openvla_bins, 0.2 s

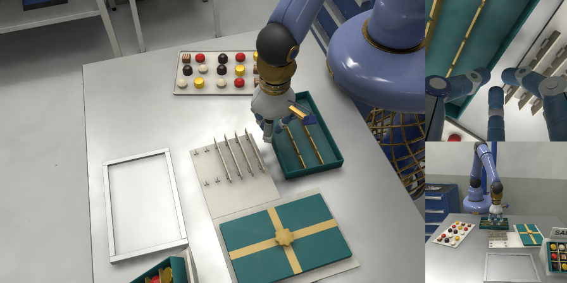R 131 -25 865, 8 56 82, -97 25 -8, 14, tips 0 -16 147, 13 8 146, -13 7 147. Camera 1657, -6 -58 -82

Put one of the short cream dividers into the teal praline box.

97 139 121 126 126 126 27 128 128 128 128 128 128 128 128 128
